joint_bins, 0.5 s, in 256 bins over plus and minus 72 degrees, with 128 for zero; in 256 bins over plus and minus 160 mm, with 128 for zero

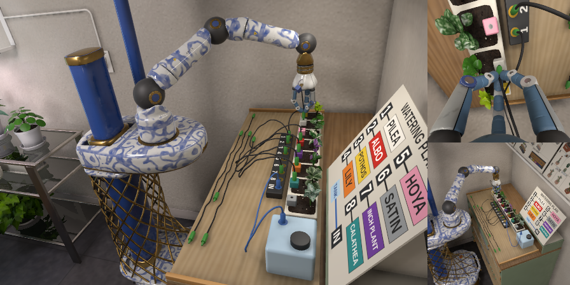R joints -52 58 -52 69 43 72 -136, 585 247 132, 1 -1 -100, -74 67 -2, 2, tips 0 -9 146, 9 6 147, -7 3 146. Torso joints 583. Base. Camera 622 -910 661, -31 81 -50, 95 29 -11

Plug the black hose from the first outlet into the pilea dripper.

128 128 128 128 128 128 128 0 128 128 128 128 128 128 128 128 128 128 128 128 128
